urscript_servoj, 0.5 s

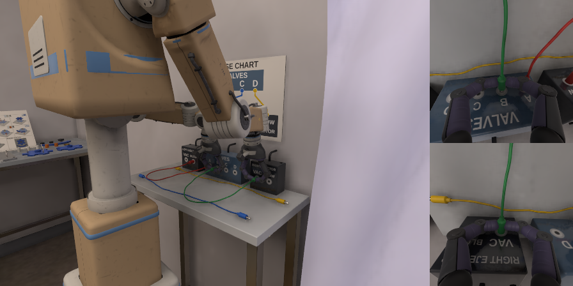R joints 30 -4 -21 63 -35 -82 -40, 451 -125 935, 16 1 -99, -10 99 0, 6, tips 0 -11 128, 0 11 129. L joints 33 -6 -50 63 -26 -85 -9, 420 62 937, 28 17 -94, -14 98 13, 7, tips 0 13 129, 0 -11 130. Torso joints 717. Base. Camera -220 -663 1257, 65 73 -21, 75 -67 0
servoj([0.5172, -0.0644, -0.3688, 1.0997, -0.6087, -1.4254, -0.7015]) # right
rq_move(243) # right
set_thumb([0.000, -0.011, 0.128]) # right
set_index([0.000, 0.011, 0.129]) # right
servoj([0.5694, -0.1089, -0.8764, 1.1022, -0.4557, -1.4863, -0.1572]) # left
rq_move(241) # left
set_thumb([0.000, 0.013, 0.129]) # left
set_index([0.000, -0.011, 0.130]) # left
set_torso([0.717])
set_base([0.000, 0.000, 0.0000])

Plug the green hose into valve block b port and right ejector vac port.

servoj([0.5416, -0.0700, -0.3692, 1.0628, -0.5979, -1.4094, -0.7089]) # right
rq_move(255) # right
set_thumb([0.000, 0.004, 0.118]) # right
set_index([0.000, -0.013, 0.111]) # right
servoj([0.5861, -0.1167, -0.8757, 1.0675, -0.4501, -1.4666, -0.1645]) # left
rq_move(255) # left
set_thumb([0.000, -0.003, 0.119]) # left
set_index([0.000, 0.013, 0.113]) # left
